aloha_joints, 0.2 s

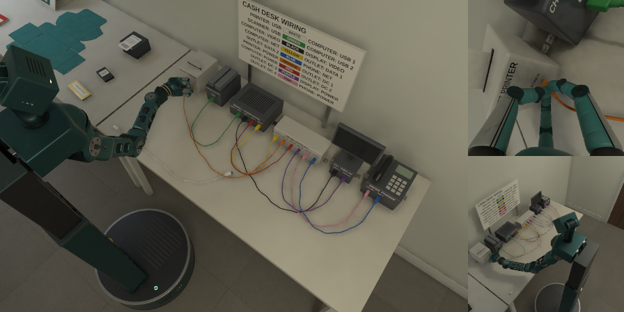R joints -26 28 66 94 28 85, 707 197 54, 78 -1 -63, -63 2 -78, 1, tips 0 2 144, 10 6 151, -11 7 151. Torso joints 595. Base. Camera -55 -758 1292, 40 35 -85, 63 -77 -3
[-0.462, 0.481, 1.147, 1.645, 0.486, 1.486, 0.01, 0.000, 0.002, 0.144, 0.010, 0.006, 0.151, -0.011, 0.007, 0.151, 0.595, 0.000, 0.000, 0.000]

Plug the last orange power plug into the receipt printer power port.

[-0.453, 0.514, 1.082, 1.587, 0.474, 1.553, 0.25, 0.000, 0.017, 0.133, -0.029, -0.016, 0.112, 0.027, -0.015, 0.114, 0.594, 0.000, 0.000, 0.000]
